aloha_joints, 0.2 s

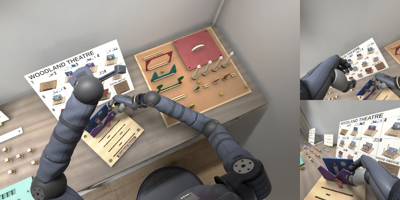R joints 34 19 -34 93 55 -52 36, 587 18 96, -9 74 -67, 98 20 9, 0, tips 15 41 124, 23 54 125, 8 53 126, -10 43 56, -22 42 51. L joints 98 13 -62 79 58 -103 55, 610 25 385, 0 0 -100, -100 0 0, 30, tips 15 -24 124, 21 -69 126, 4 -69 125, -12 -70 122, -27 -72 109. Torso joints 724. Base. Camera 249 28 1083, 28 -19 -94, -56 -83 0
[1.714, 0.222, -1.078, 1.376, 1.005, -1.798, 0.964, 0.31, 0.015, -0.024, 0.124, 0.021, -0.069, 0.126, 0.004, -0.069, 0.125, -0.012, -0.070, 0.122, -0.027, -0.072, 0.109, 0.587, 0.325, -0.591, 1.629, 0.959, -0.915, 0.623, 0.00, 0.015, 0.041, 0.124, 0.023, 0.054, 0.125, 0.008, 0.053, 0.126, -0.010, 0.043, 0.056, -0.022, 0.042, 0.051, 0.724, 0.000, 0.000, 0.000]

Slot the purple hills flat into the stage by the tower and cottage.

[1.714, 0.222, -1.078, 1.376, 1.005, -1.798, 0.965, 0.30, 0.015, -0.024, 0.124, 0.021, -0.069, 0.126, 0.004, -0.069, 0.125, -0.012, -0.070, 0.122, -0.027, -0.072, 0.109, 0.591, 0.322, -0.591, 1.605, 0.989, -0.910, 0.600, 0.00, 0.016, 0.060, 0.116, 0.021, 0.044, 0.121, 0.005, 0.042, 0.120, -0.011, 0.043, 0.056, -0.022, 0.042, 0.051, 0.724, 0.000, 0.000, 0.000]
